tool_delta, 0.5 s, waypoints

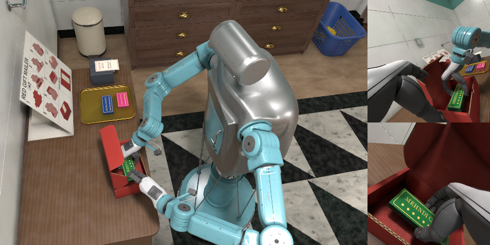R -133 1178 696, -2 100 -1, -94 -2 -34, 43, tips 15 14 124, 21 72 126, 4 72 126. L -50 1064 556, -29 78 55, 75 54 -37, 96, tips 15 12 123, 22 -106 124, 4 -106 125. Base. Camera 1234, 7 78 62, 100 -8 0

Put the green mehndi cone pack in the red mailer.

R501500535500500500486t501511499i500493499m500495499 L500501500t500499500i500500500m500500500 B500500500
